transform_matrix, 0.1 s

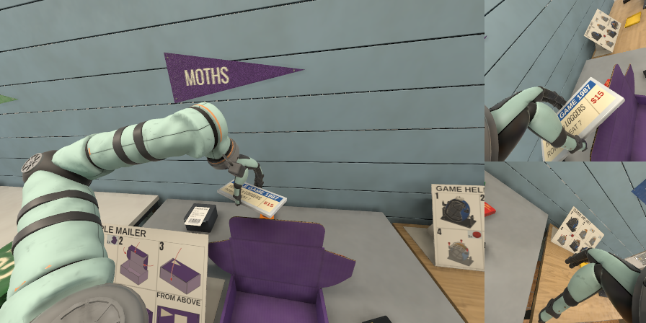R 490 -249 230, 0 0 -100, 100 0 0, 81, tips 13 -10 103, 18 89 104, 3 90 105. L 390 289 377, 0 0 -100, -100 0 0, 65, tips 12 -1 105, 17 -78 106, 4 -79 105. Base. Head 40 20. Camera 129 64 624, 67 61 -43, 64 -76 -8
right matrix: 0.001 1.000 -0.002 0.490 1.000 -0.001 -0.002 -0.249 -0.002 -0.002 -1.000 0.230; gripper: 0.081; thumb: 0.013 -0.010 0.103; index: 0.018 0.089 0.104; middle: 0.003 0.090 0.105
left matrix: -0.002 -1.000 -0.001 0.390 -1.000 0.002 0.000 0.289 0.000 0.001 -1.000 0.377; gripper: 0.065; thumb: 0.012 -0.001 0.105; index: 0.017 -0.078 0.106; middle: 0.004 -0.079 0.105
base: 0.000 0.000 0.000
head: 0.706 0.350

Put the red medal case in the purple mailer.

right matrix: 0.001 1.000 -0.003 0.490 1.000 -0.001 -0.003 -0.249 -0.003 -0.003 -1.000 0.229
left matrix: -0.001 -1.000 -0.003 0.391 -1.000 0.001 0.001 0.289 -0.001 0.003 -1.000 0.377; gripper: 0.050; thumb: 0.013 -0.021 0.104; index: 0.017 -0.064 0.106; middle: 0.004 -0.072 0.105
base: 0.011 -0.054 0.106
